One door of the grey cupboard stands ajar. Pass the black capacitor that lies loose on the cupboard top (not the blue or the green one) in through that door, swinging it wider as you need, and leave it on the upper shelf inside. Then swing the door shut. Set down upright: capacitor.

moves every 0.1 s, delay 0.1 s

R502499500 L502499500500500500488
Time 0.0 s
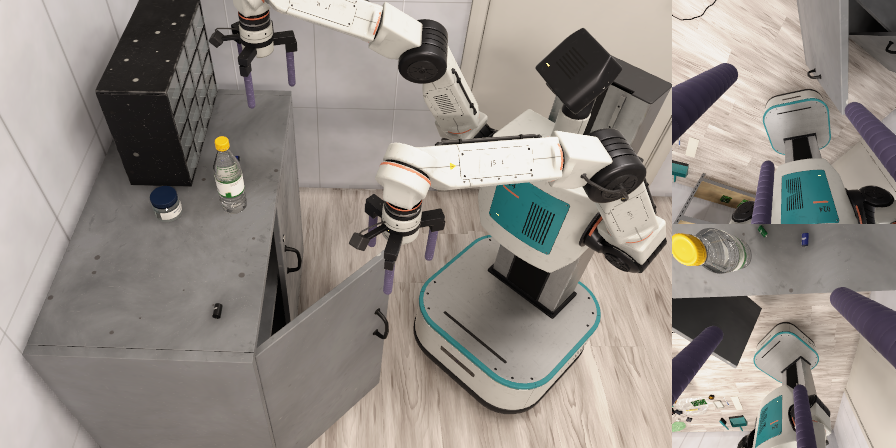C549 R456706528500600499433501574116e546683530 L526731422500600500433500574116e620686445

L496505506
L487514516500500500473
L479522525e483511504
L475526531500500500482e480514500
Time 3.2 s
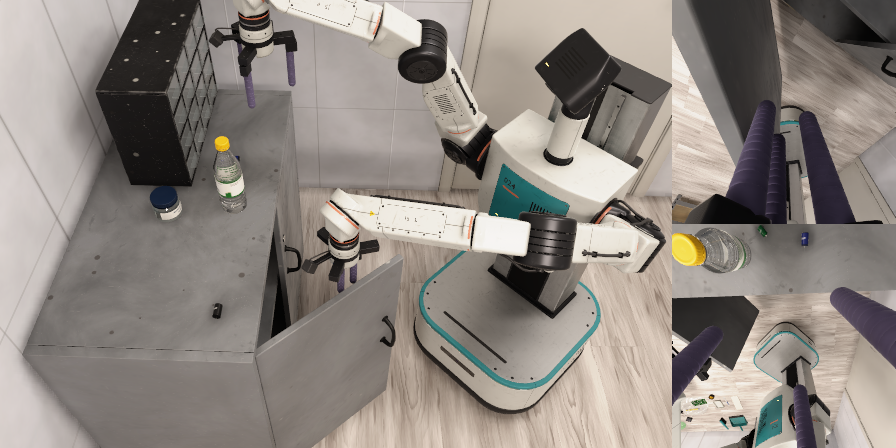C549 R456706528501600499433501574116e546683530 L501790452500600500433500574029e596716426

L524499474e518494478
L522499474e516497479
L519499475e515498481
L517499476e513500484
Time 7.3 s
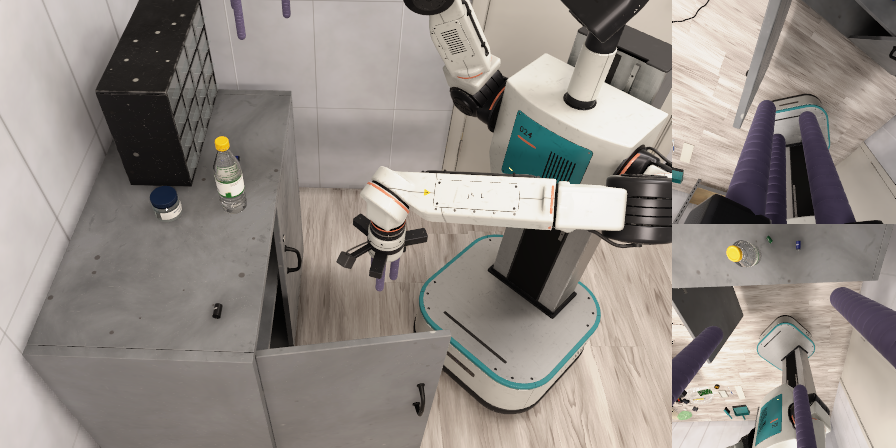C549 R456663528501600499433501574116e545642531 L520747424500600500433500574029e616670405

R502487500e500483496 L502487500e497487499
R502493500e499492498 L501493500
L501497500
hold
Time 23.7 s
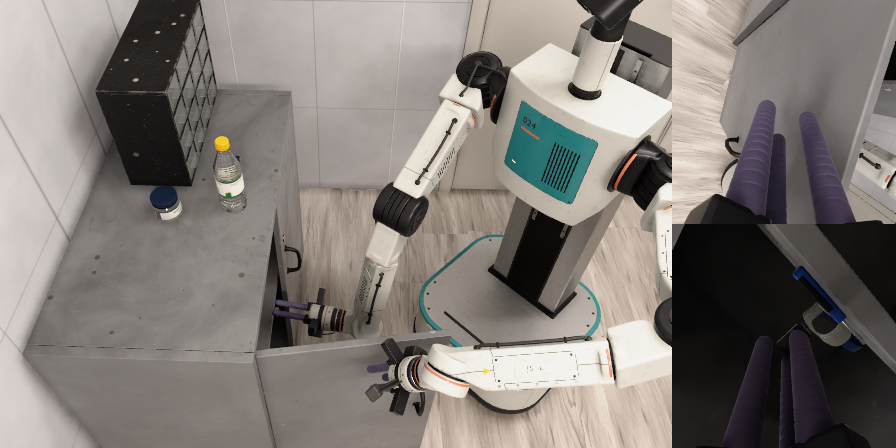C549 R452852475402500522501600500021e535758485 L517793393454582533447444564029e641711372

R476509505499499496500
R480509504
R485509504
R492505503
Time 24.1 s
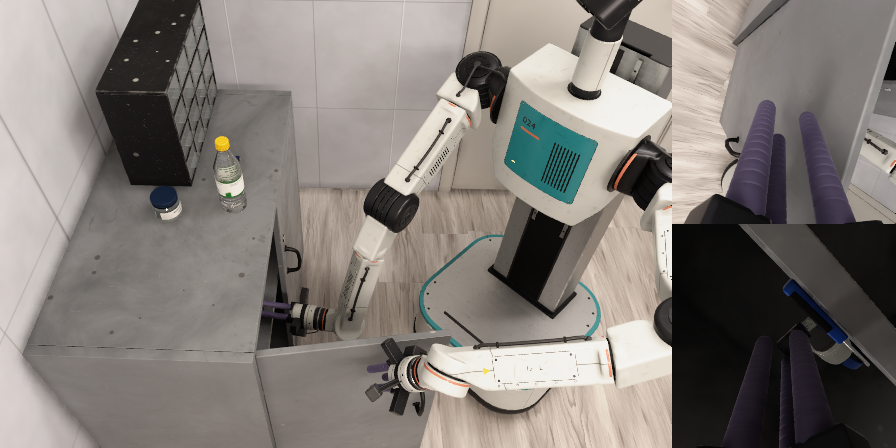C549 R440857477403506522506600499021e531763491 L517793393454582533447444564029e641711372

hold
hold
hold
hold
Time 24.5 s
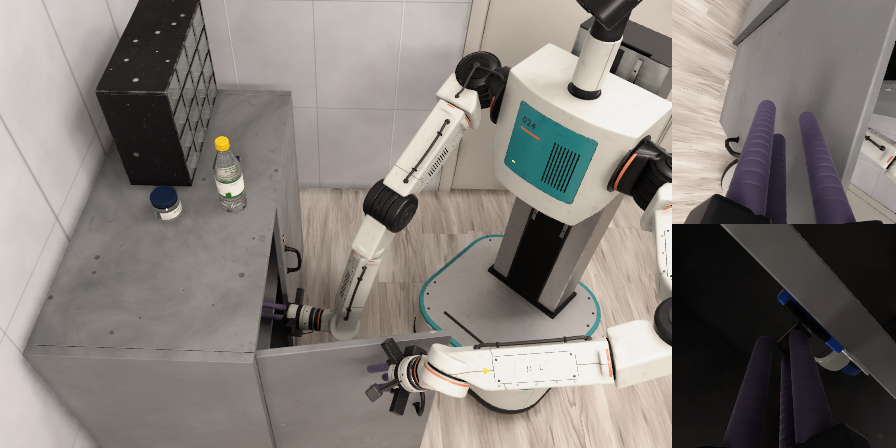C549 R438858478403506522506600499021e531765493 L517793393454582533447444564029e641711372

hold
R501499500
R502500500
hold
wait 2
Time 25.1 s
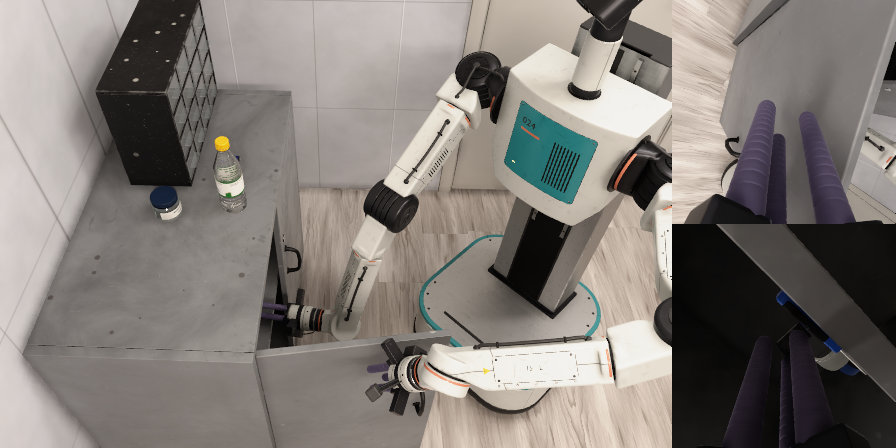C549 R438858478403506522506600499021e531765493 L517793393454582533447444564029e641711372

hold
R501502501
R501505501
R501507501
R500506501
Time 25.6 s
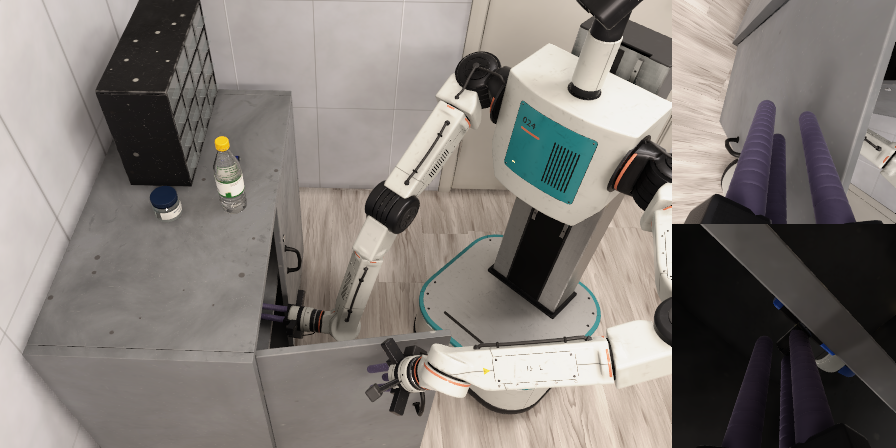C549 R438860478403506522506600499021e532768494 L517793393454582533447444564029e641711372

R500503501
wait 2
R501500501
R501500501499500500517
hold
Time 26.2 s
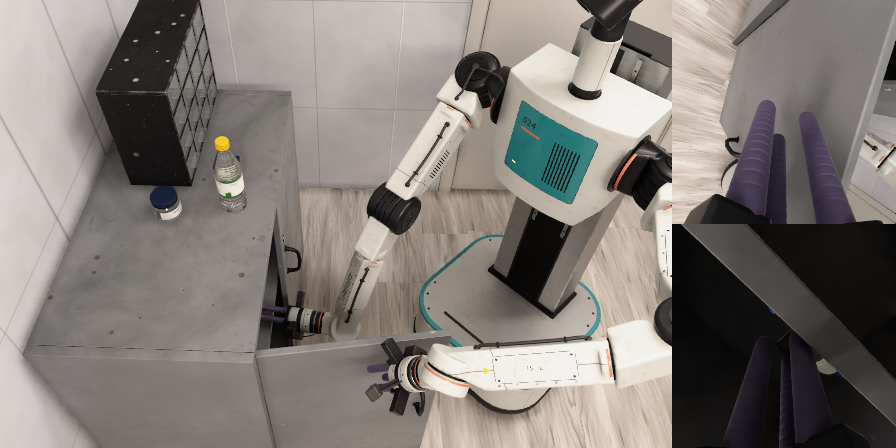C549 R438862478403506522506600499021e533771496 L517793393454582533447444564029e641711372

hold
hold
hold
hold
